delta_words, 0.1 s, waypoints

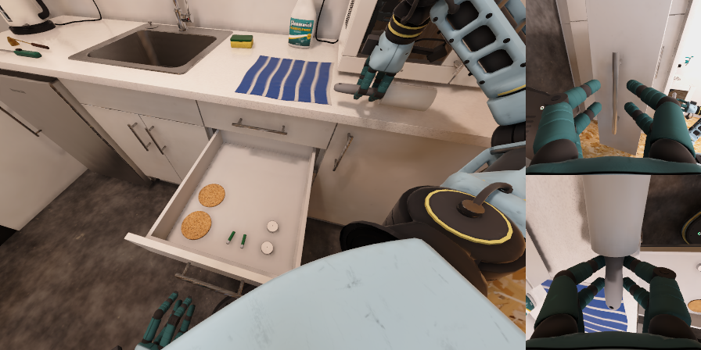R 269 236 447, 7 96 29, -34 29 -89, 15, tips 19 -15 130, 19 17 130, -19 19 131, -19 -19 131. L -197 532 -2, 26 31 92, 8 -95 30, 34, tips 18 25 131, 19 -25 131, -19 -25 131, -19 25 131. Camera 582, 0 81 59, 100 0 0

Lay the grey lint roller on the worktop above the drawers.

R right 50 away 60 tipnear 1 cw 5 tipleft 2 close 15t500512494i500479490m500477491r500522491 L right 0 tipaway 0 close 1t500500500i500500500m500500500r500500500
